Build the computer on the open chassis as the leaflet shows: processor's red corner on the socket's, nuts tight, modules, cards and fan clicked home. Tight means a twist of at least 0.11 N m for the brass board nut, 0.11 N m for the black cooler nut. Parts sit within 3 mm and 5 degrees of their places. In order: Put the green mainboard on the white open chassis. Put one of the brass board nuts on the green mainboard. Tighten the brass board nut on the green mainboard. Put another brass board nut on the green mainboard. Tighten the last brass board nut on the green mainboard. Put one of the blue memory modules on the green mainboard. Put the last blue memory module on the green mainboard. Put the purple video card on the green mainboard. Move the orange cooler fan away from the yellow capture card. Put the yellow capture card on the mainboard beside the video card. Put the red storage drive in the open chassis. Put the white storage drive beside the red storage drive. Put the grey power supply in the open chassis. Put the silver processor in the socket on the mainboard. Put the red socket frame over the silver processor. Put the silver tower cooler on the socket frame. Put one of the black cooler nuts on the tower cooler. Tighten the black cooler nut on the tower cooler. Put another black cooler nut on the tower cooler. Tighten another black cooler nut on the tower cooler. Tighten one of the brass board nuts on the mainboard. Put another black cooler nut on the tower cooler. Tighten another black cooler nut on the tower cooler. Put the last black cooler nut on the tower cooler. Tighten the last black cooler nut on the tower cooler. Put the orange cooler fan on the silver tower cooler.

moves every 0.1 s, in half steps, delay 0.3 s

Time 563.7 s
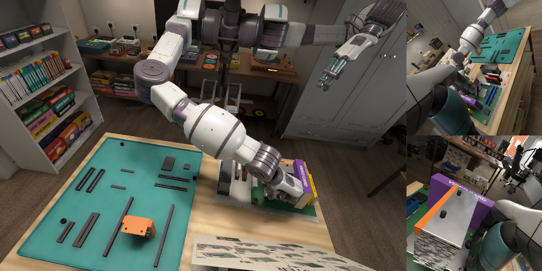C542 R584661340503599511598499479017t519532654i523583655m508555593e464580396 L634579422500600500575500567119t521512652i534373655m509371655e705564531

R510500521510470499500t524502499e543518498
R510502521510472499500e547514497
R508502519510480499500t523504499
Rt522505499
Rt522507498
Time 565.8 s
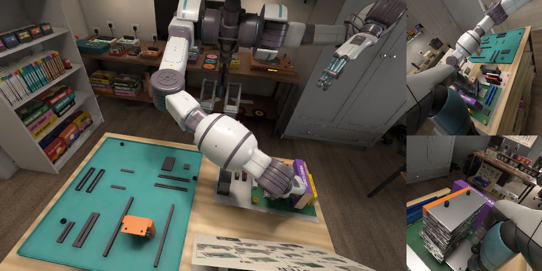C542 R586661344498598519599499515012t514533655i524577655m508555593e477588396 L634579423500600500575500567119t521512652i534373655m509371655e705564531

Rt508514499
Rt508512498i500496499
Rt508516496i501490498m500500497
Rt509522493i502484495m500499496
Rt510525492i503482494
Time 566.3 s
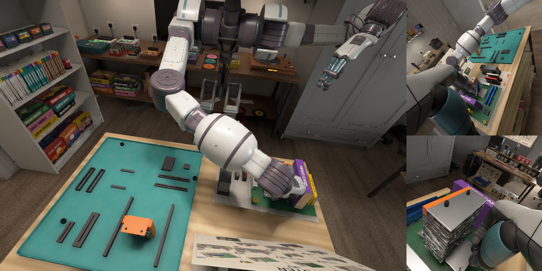C542 R586661344498598519599499514006t513539655i524577655m508555593e477588396 L634579423500600500575500567119t521512652i534373655m509371655e705564531

Rm500500496
R501500507502506499500i503484495m500500496
R501500507502514499500t512521494m500500496
R501500507502518499500m500500496
R501500507502518499500
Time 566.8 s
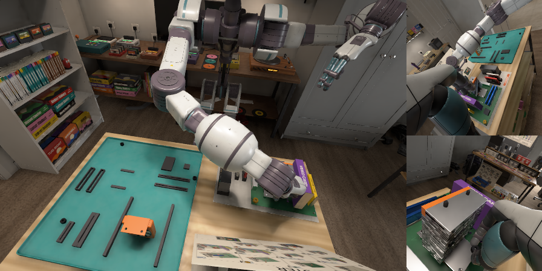C542 R586662344498598519599499514000t511545653i524573654m508554588e477588396 L635579423500600500575500567119t521512652i534373655m509371655e705564531

R501500507502512499500i502484494m500500496
R501500507502506499500
Rt516520495m500500496
hold
R500498500500500500500
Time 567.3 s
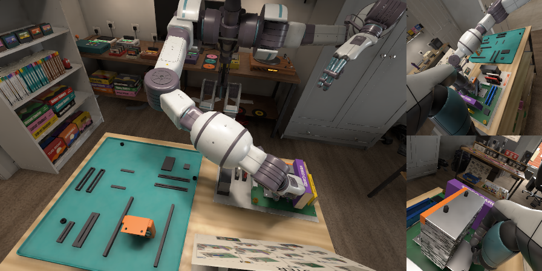C542 R586662344501598519600499502000t509546652i525572655m508554582e472587396 L634579423500600500575500567119t521512652i534373655m509371655e705564531

Rt517520495m500501499
R500500503
hold
hold
R500500500500500500500
hold
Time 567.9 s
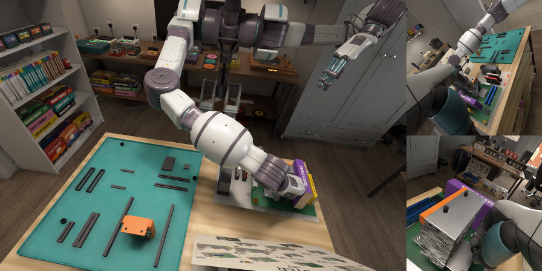C542 R586662344501598518600499502000t510546652i525573655m508555579e472587396 L635579423500600500575500567119t521512652i534373655m509371655e705564531

hold
Rt517520494
R500500500500500500500
hold
hold
hold
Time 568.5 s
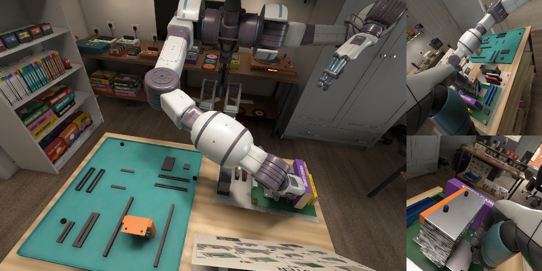C542 R586662343500598518600499502000t510546652i525573655m508555579e472587396 L635579423500600500575500567119t521512652i534373655m509371655e705564531

Rt512514497i500489497
Rt504504499i500497499
Rt500499500i500501500
hold
Rt500499500i500501500
Rt501499500
Rt501497500i500503500
Rt505491500i499507499m500499505
Rt509486500i497513499m500500507
Rt512486500i497509500m500501509
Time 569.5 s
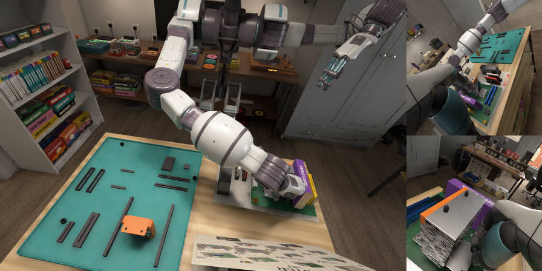C542 R586662344500598517600499503001t510544653i525575655m508555579e472587396 L634579423500600500575500567119t521512652i534373655m509371655e705564531

Rt513489500i498504500m500500508
Rt514494500i500498500m500499506
Rt514497501i500496500m500499505
Rt514500501
Rt515501501
